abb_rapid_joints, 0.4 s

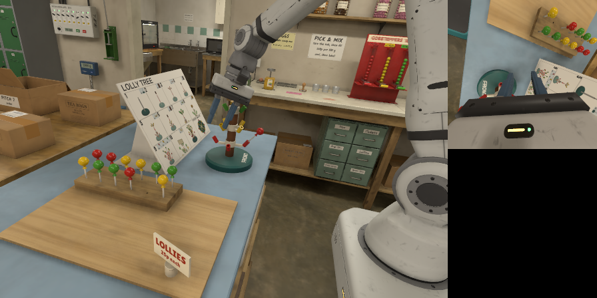R joints 30 15 112 22 46 20, 518 -190 190, 27 16 -95, 86 41 32, 37. Torso joints 527. Base. Camera 322 466 421, 23 -88 -42, -95 -29 8
MoveAbsJ [29.7,14.7,112.2,22.4,45.8,19.8], vmax, fine, tool0;
g_MoveTo 36.9;
Set_torso [526.6];
Set_base [0.0,0.0,0.0];

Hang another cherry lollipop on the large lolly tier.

MoveAbsJ [18.9,22.4,104.2,16.4,48.3,25.5], vmax, fine, tool0;
g_MoveTo 37.1;
Set_base [0.2,0.0,0.0];
